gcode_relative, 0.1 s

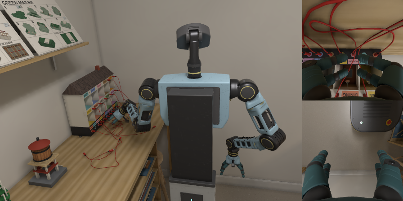R 265 -200 657, 0 0 -100, 0 100 0, 112, tips 19 -66 131, 19 66 131, -19 66 131, -19 -66 131. L 401 669 905, 1 78 -62, -100 1 0, 18, tips 19 17 109, 19 -17 109, -19 -17 109, -19 17 109. Base. Camera -1065 -129 1681, 89 28 -36, 27 -96 -8

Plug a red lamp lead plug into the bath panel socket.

T2 G91 G1 X-0.2 Y-17.0 Z1.1 A-0.4 B-0.2 C-0.1 S18.2
